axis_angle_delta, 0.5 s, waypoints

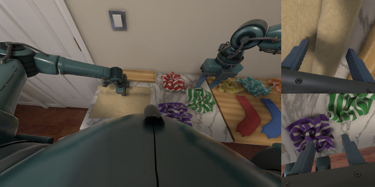R 407 -257 1052, -1 0 -100, 0 -100 0, 49. L 482 151 875, 34 -1 -94, 94 3 34, 70. Base. Head 6 54. Camera 102 7 1376, 58 6 -81, 10 -100 0

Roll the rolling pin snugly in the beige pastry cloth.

right position: 0.0 0.0 0.0
left position: 0.0 0.0 -0.2; rotation: -0.02 1.00 -0.02 19.2
base: 0.0 0.0 0.0
head: 0.0 -0.1
